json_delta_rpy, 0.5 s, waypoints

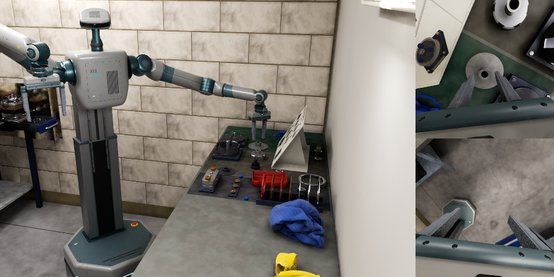R 466 -380 415, 0 0 -100, 0 -100 0, 128. L 431 837 65, 0 0 -100, -23 -97 0, 56. Base. Camera 2116 -721 880, -77 54 -34, 57 82 1

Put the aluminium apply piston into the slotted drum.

{"right": {"position": {"x": -0.1, "y": 0.3, "z": 0.1}}, "left": {"position": {"x": -0.3, "y": 0.3, "z": -42.3}, "rotation": {"roll": 0.1, "pitch": 0.0, "yaw": 0.0}}, "base": {"forward": -0.1, "left": 0.0, "turn_left": 0.0}}
